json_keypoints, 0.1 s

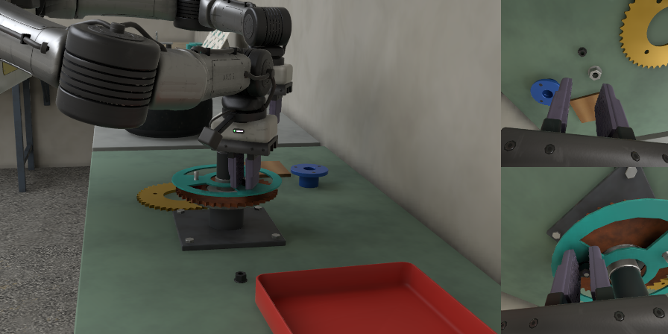R 485 -193 109, 3 6 -100, -92 39 -1, 14. L 534 45 161, 0 0 -100, -92 38 0, 30. Base. Camera 419 -1238 418, 7 96 -27, 100 -6 3
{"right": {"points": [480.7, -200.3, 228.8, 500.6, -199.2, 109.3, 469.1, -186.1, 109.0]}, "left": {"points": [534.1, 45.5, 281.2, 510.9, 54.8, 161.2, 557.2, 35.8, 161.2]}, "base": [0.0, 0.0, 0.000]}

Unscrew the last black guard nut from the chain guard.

{"right": {"points": [480.6, -200.3, 228.8, 497.0, -197.5, 109.2, 471.9, -187.6, 109.1]}, "left": {"points": [533.9, 45.4, 281.2, 510.7, 54.8, 161.2, 557.0, 35.8, 161.2]}, "base": [0.0, 0.2, 0.000]}
